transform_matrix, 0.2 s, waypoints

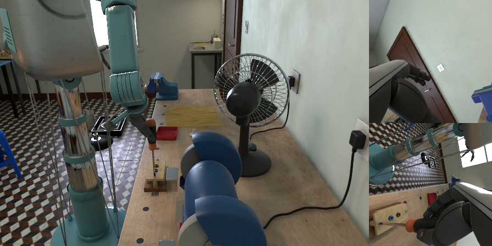R 42 -622 197, 45 -9 -89, 18 98 -1, 22, tips 15 28 124, 21 63 125, 4 66 125. L 365 306 223, 71 -22 -67, -70 -10 -71, 96, tips 15 12 123, 21 -106 124, 4 -106 125. Base. Camera -335 -1312 577, 54 74 -41, 80 -60 -2
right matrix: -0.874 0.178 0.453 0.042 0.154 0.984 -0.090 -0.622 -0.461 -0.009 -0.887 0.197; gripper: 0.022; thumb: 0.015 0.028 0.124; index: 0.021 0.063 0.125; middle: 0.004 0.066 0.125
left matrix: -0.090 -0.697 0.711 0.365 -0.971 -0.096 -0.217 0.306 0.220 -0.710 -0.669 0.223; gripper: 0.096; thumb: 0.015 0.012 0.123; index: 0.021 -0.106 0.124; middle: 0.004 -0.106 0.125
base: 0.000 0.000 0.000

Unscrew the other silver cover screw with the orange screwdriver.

right matrix: -0.887 0.047 0.460 0.042 0.037 0.999 -0.030 -0.625 -0.461 -0.010 -0.887 0.195; gripper: 0.007; thumb: 0.016 0.048 0.118; index: 0.020 0.052 0.122; middle: 0.005 0.058 0.123
left matrix: -0.090 -0.697 0.711 0.365 -0.971 -0.096 -0.217 0.305 0.219 -0.710 -0.669 0.223
